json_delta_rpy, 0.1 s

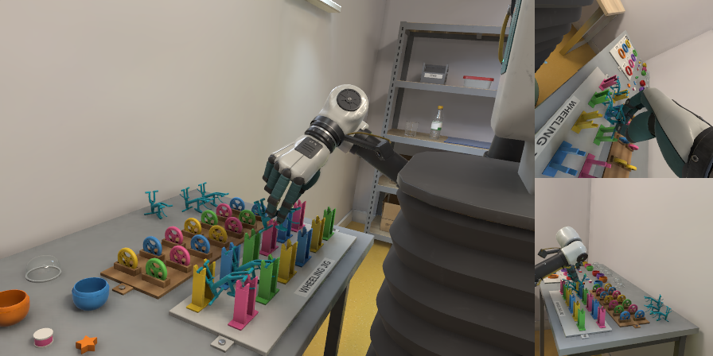R 353 -45 123, 34 8 -94, 1 100 9, 2, tips 15 36 124, 24 54 125, 6 54 125, -10 43 56, -22 42 51. Base. Camera 103 555 359, 41 -87 -26, -89 -45 10

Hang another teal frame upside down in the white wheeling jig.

{"arm": {"position": {"x": 0.9, "y": -0.4, "z": -4.5}, "rotation": {"roll": -0.1, "pitch": -0.7, "yaw": 1.5}, "grip": 0.00}}
